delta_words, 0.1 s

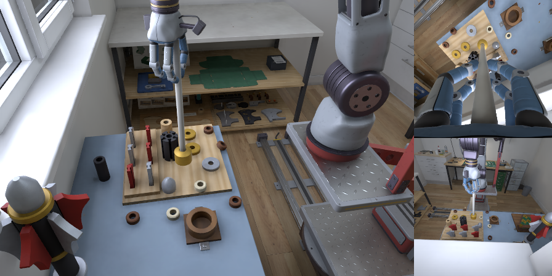R -85 337 660, 1 100 0, -37 0 -93, 11, tips 18 -13 146, 18 14 145, -18 5 142, -18 -5 142. Base. Camera 686, 0 63 78, 100 -1 0

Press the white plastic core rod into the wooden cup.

R right 13 up 10 near 35 close 11t500517492i500476489m500486493r500514493 B500500500
